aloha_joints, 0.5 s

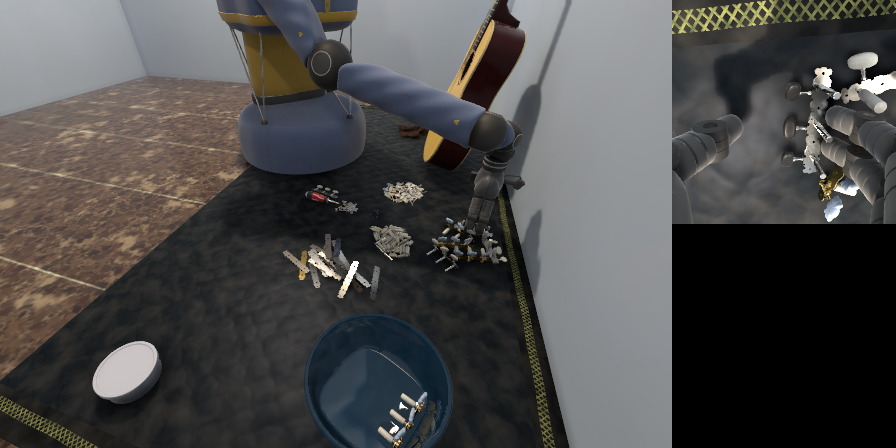R joints 41 -14 -39 39 -60 -71 149, 779 242 31, 0 1 -100, 60 -80 -1, 72, tips 0 -48 176, 15 46 178, -15 46 178. Torso joints 206. Camera 1235 -465 588, -70 35 -62, 46 89 -1
[0.723, -0.241, -0.683, 0.680, -1.039, -1.240, 2.606, 0.47, 0.000, -0.048, 0.176, 0.015, 0.046, 0.178, -0.015, 0.046, 0.178, 0.206]

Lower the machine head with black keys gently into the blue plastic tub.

[0.723, -0.240, -0.684, 0.674, -1.028, -1.234, 2.595, 0.47, 0.000, -0.048, 0.177, 0.015, 0.046, 0.178, -0.015, 0.046, 0.178, 0.205]
